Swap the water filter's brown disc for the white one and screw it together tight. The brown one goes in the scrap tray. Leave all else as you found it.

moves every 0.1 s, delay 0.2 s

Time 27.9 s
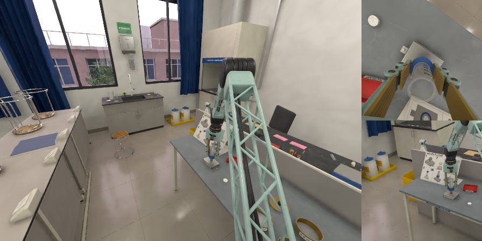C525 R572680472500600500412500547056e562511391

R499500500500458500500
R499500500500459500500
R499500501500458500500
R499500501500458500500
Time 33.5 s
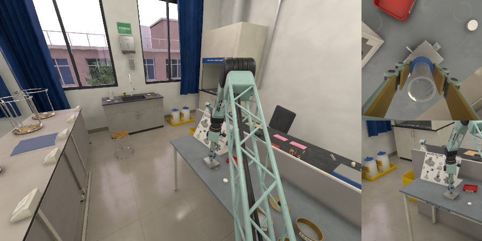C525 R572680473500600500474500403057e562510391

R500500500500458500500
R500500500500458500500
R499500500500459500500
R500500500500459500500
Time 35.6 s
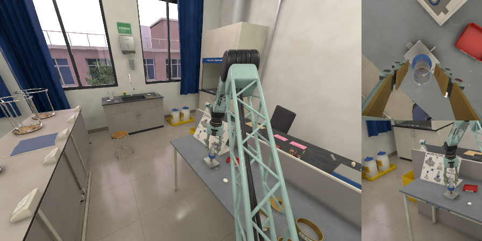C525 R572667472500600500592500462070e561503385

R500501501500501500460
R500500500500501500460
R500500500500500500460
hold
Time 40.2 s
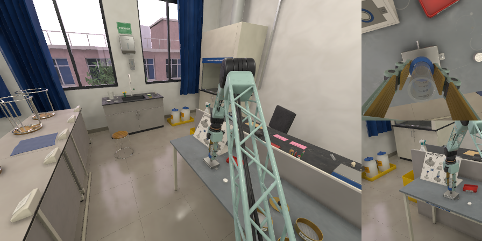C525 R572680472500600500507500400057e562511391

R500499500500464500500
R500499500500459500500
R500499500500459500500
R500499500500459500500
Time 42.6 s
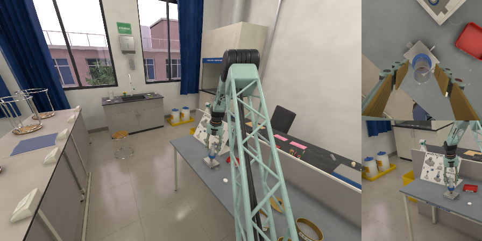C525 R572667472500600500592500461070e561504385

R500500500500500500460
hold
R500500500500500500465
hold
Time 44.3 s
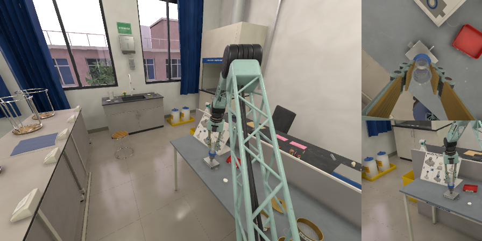C525 R572660473500600500592500461039e560500382

R471502520500496500500
R462508527500495500500
R460521528500495500500
R464533525501495500500
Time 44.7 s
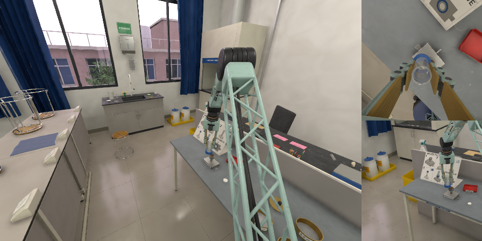C525 R562661480500600499594500466039e554505387

R473543520502496501500
R480546514502497501500
R489542508
R494533504
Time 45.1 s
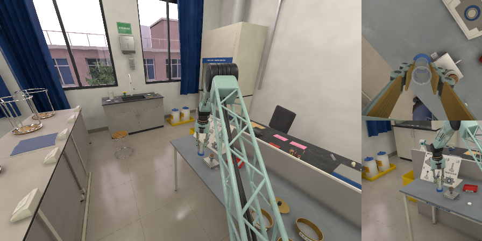C525 R550674488501600498596499471039e548515396

R498522501
R500516500502500501529
R501508500
hold
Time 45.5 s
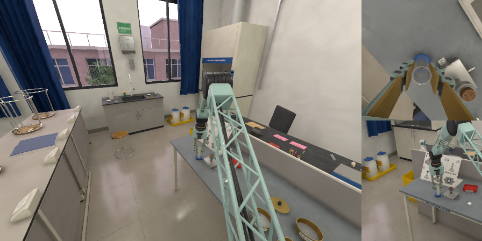C525 R548688490500600499596500472040e546525402

hold
hold
hold
hold
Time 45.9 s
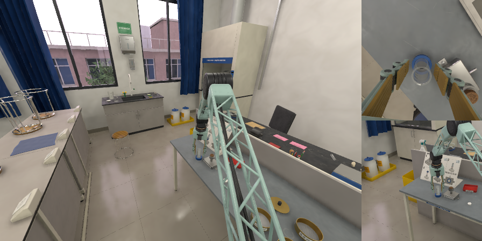C525 R548689490500600500596500472068e547525402

hold
R500492500
R500483500
R500469500
R502462498
R511463492499501500500
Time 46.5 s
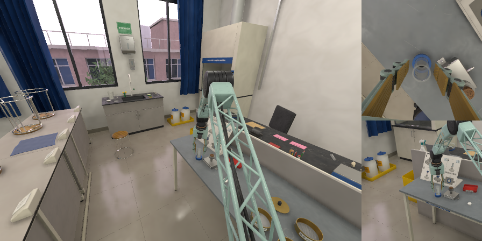C525 R548684490500600500596500472068e547523401

R521470485499502500479
R532484479499504500500
R539492473499505500500
R540499473499506500500
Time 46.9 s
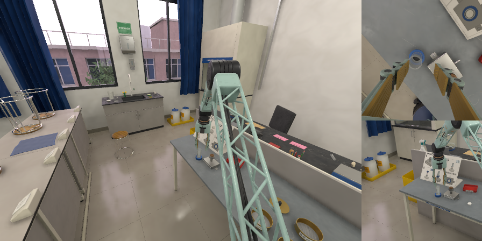C525 R554670486500600501595500470068e549513394

R536502475499505500500
R527510482499504500500
R517518489
R508520495499501499500
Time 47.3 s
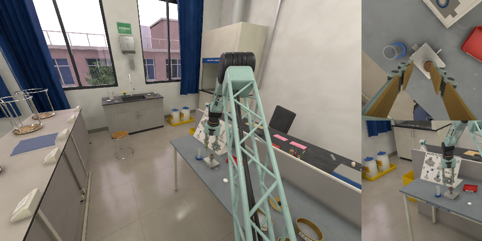C525 R570670474499600501593501462047e560506388

R503514498
R500506500
R500502500
hold
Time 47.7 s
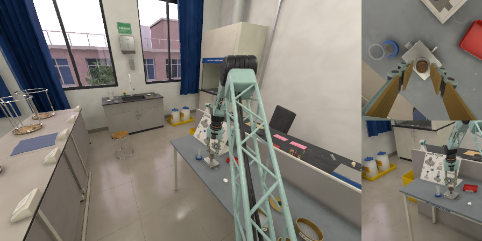C525 R572676473499600500592501461047e562509389

R500500500500500500470
hold
hold
hold
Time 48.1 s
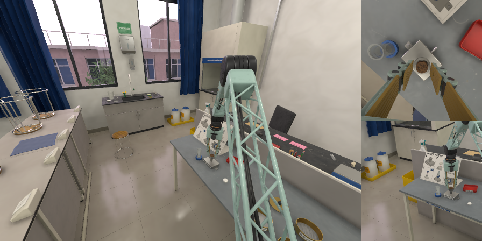C525 R572676473500600500592500461045e562509389

hold
hold
R500498500
R500492500
R500484500
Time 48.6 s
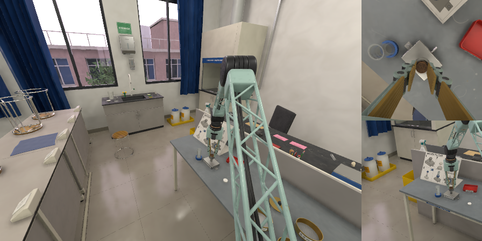C525 R572676473500600500592500461030e562509389

R500481500
R500484500
R500492500
hold
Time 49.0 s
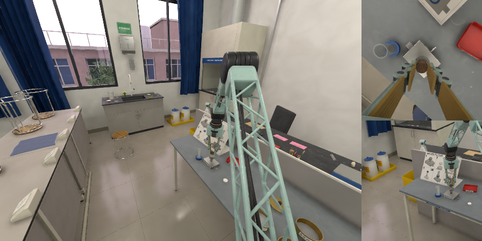C525 R572670473500600501592501461030e561505386

hold
hold
R507501500500501500500
R517503501500502500500
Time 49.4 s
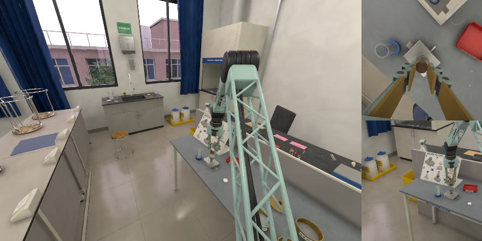C525 R572669473500600500592500461030e561505386

R530506502500504500500
R541509502500506500500
R548513502500506500500
R550515502501506500500
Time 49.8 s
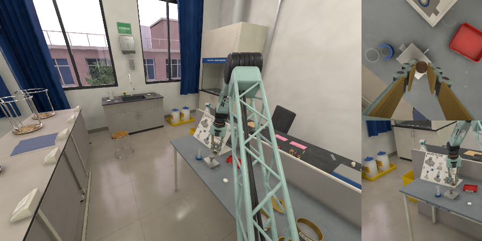C525 R584671473500600500590500456030e568507387

R549517502501506499500
R548518502501506498500
R548519502500506498500
R546519502500506498500
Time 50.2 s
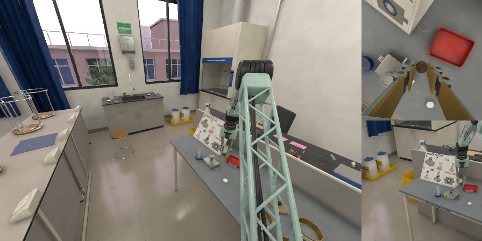C525 R605678474499600500586501449030e581515390

R541517502501505499500
R533513502501504499500
R524509501
R515506501501502498500
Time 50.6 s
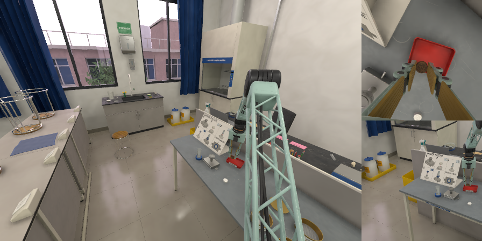C525 R622685475498600499582501442030e592523392

R507503500
hold
hold
hold
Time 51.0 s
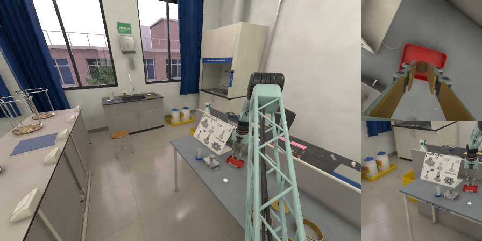C525 R626687475500600500581500441030e595524392

R499506500
R499512500
R500519500
R500520500
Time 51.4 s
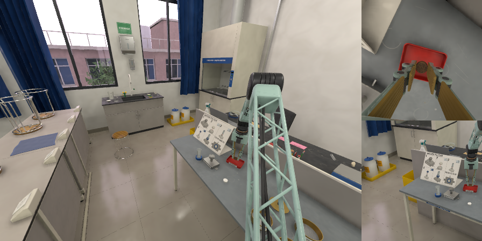C525 R626689475500600500581500441030e595526393

R500518501
R500512500500500500510
R500505500
hold
